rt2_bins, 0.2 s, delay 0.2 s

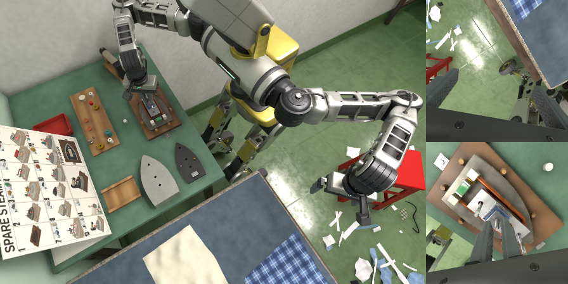R 336 -205 89, 0 0 -100, 74 -67 0, 13. L 90 479 147, 0 0 -100, 57 -82 0, 110. Base. Camera 463 395 863, -25 -35 -90, -79 61 -1

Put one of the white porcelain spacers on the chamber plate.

0 147 130 131 128 128 128 224 128 128 128 128 128 128 0 128 128 128
